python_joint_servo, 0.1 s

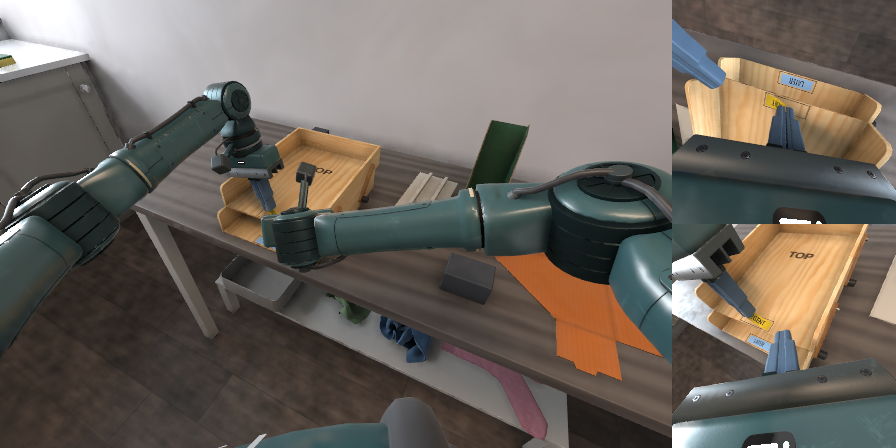R joints 88 -8 -108 82 -148 63 93, 531 178 107, 76 28 -58, 36 -93 1, 0. L joints 70 32 -54 57 76 -99 5, 583 260 96, -7 -23 -97, 24 94 -24, 0. Torso joints 344. Base. Head 12 42. Camera 111 17 498, 73 15 -67, 21 -98 0
right.servo_j([1.535, -0.141, -1.892, 1.432, -2.586, 1.107, 1.630])
right.gripper.move(0.000)
left.servo_j([1.214, 0.561, -0.948, 1.001, 1.331, -1.736, 0.088])
left.gripper.move(0.000)
torso.move(0.344)
base.move(0.000, 0.000, 0.000)
head.move(0.208, 0.731)

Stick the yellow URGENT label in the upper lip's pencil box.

left.servo_j([1.205, 0.559, -0.950, 0.976, 1.324, -1.720, 0.063])
left.gripper.move(0.001)
